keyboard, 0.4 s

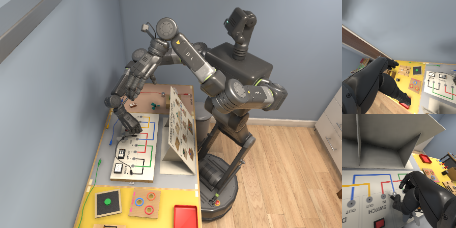R -168 1033 897, 10 99 11, 78 0 -63, 9, tips 18 30 107, 18 65 108, 6 43 75, -10 40 66, -21 39 60. L -87 542 676, 0 100 0, 75 0 66, 96, tips 15 12 123, 21 -106 124, 4 -106 125, -13 -107 122, -28 -104 102. Base. Camera 1118, 2 70 71, 100 -4 0

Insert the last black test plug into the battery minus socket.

R> a7 f17 s3 k6 q1 j5 z4 thumb 0 -3 0 index 0 2 0
